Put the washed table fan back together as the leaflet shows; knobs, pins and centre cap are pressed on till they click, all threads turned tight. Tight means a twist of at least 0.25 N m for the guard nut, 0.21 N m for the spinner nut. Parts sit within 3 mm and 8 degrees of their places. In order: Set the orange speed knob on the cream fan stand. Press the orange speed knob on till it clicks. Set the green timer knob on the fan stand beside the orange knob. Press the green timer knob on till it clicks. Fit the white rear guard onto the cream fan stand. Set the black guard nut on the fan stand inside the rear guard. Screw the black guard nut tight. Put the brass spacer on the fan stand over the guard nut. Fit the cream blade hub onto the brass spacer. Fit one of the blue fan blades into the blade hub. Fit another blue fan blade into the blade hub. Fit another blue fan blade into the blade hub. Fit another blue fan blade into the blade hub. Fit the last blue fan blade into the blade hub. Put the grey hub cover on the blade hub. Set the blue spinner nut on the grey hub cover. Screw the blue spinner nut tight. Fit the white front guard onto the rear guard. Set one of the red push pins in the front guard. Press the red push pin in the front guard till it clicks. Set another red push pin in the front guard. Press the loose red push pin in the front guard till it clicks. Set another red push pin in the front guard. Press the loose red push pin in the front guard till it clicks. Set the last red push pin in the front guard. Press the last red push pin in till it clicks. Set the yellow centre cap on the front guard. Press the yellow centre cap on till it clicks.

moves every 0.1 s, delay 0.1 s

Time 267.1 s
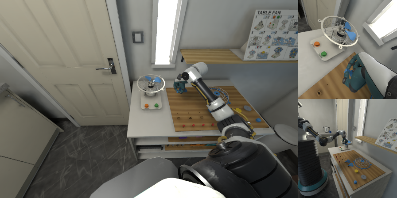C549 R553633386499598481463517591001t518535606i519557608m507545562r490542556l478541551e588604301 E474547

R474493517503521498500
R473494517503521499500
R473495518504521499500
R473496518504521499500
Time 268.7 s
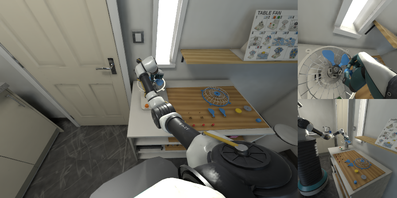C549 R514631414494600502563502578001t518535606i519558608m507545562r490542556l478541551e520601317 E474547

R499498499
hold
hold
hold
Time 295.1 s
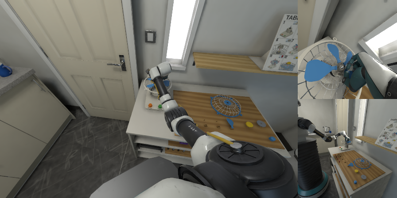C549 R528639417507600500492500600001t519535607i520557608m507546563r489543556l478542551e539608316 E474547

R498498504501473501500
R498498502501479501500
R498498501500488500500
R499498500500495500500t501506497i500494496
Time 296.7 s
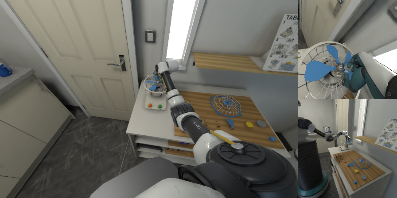C549 R527635419506600503458500591007t518531607i518563608m506543573r490541564l478539558e544604319 E474547

R499479498m500500501l500500501
Rr500499501
hold
Rr500499501
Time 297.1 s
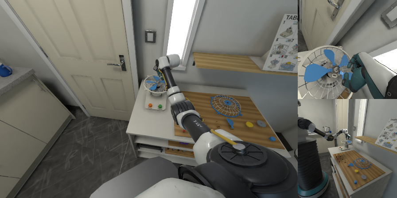C549 R527629419506600503458499591007t518531607i518563608m506543574r490541565l478539559e544603320 E474547

R500498499
R505498494500496500500t500502499i500498499
R514498484499490500500t500505498i500495498m500500498r500500498l501500499
R526499472499482500500t500502499i500498499m500501500r501500500l501500500
R536498462498476500500t500499501i500500501
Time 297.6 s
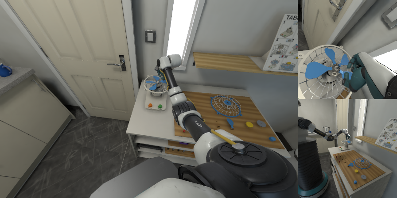C549 R531629416506600503452500587003t518534605i518560607m506543573r490540565l479539559e552605318 E474547

R540499457498472500500m500500501r500500501l500500501
R541501455497470501500
R539507455497470501500
R538512457497471501500
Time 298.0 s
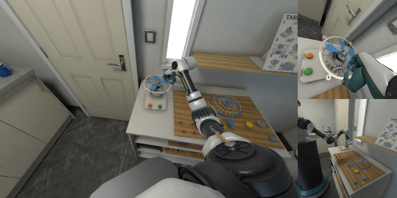C549 R545630401505600503424502565005t518532607i518561608m506543574r490540566l479539560e577604309 E474547

R537520458497472500500
R537527460498474500500
R536535460498475500500
R535539462498476500500
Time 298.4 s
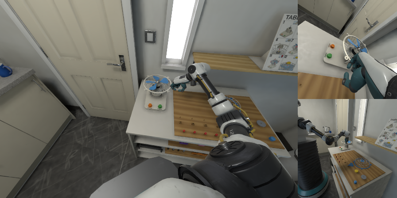C549 R559638386504600502407503535005t518532607i518561608m506543574r490540566l479539560e596596300 E474547

R533541464498477499500
R532541465498477499500
R529537468498479499500
R524531473498482499500
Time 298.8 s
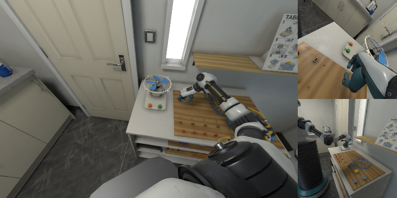C548 R571654373505600501400505506005t518532607i518561608m506543574r490540566l479539560e601594296 E474547

R516521481499488499500
R507510490499494500500
R502502496
hold
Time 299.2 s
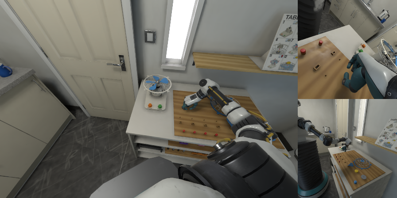C548 R577662367505600500400505492005t518532607i518561608m506543574r490540566l479539560e601596295 E474547

hold
B499499498
B497494494
B494487487
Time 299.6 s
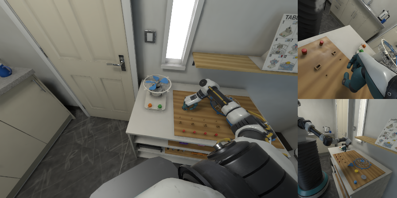C549 R578661367505600500400505492005t518532607i518561608m506543574r490540566l479539560e602596295 E474547

B490481481
B486475475
B483470470
B482467466
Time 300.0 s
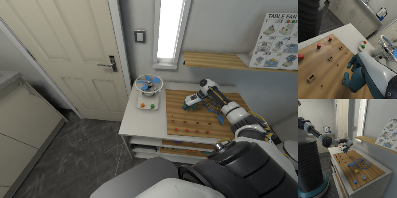C549 R578662367505600500400505492005t518532607i518561608m506543574r490540566l479539560e602596295 E474547

B481466464
B480465463
B481466464
B482468466
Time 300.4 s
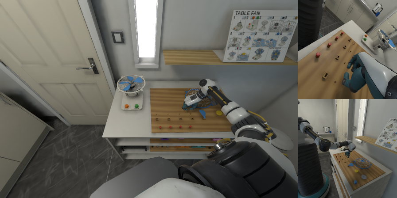C549 R577662367505600500400505492005t518532607i518561608m506543574r490540566l479539560e601596295 E474547

B484471470
B487476476
B490482482
B494489488
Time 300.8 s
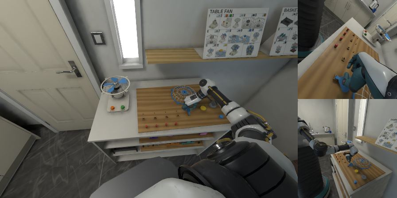C548 R576662367505600500400505492005t518532607i518561608m506543574r490540566l479539560e598595295 E474547

R497498499 B497495494
hold
hold
hold
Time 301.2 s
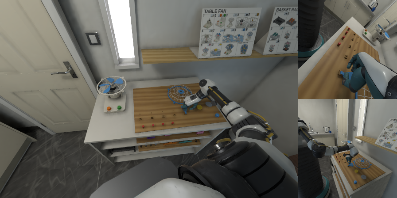C548 R577661367505600500400505492005t518532607i518561608m506543574r490540566l479539560e601595295 E474547

hold
hold
hold
hold
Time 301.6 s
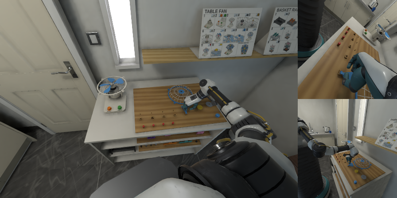C548 R577662367505600500400505492005t518532607i518561608m506543574r490540566l479539560e601596295 E474547

hold
R498505499
R497513500500501500500
R496517500
R496515501501502500500
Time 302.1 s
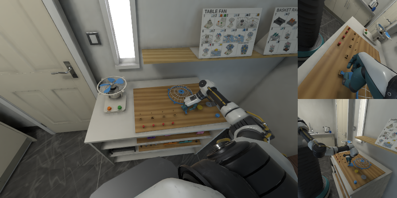C548 R577665367505600500400505493005t518532607i518561608m506543574r490540566l479539560e598599295 E474547

R497509500501501499500
hold
hold
R500498499500500500500
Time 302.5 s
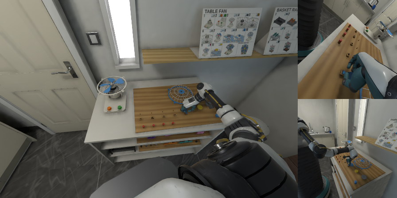C548 R576668368505600501400505494005t518532607i518561608m506543574r490540566l479539560e597600295 E474547

hold
hold
hold
R499504499500501500500
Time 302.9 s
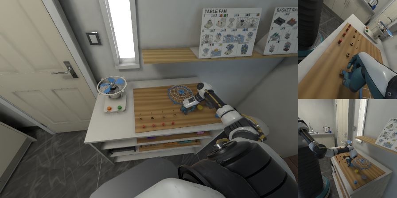C548 R576668368505600500400505494005t518532607i518561608m506543574r490540566l479539560e597600295 E474547

R499510499500502500500
R499514499
R499512499
R500507499
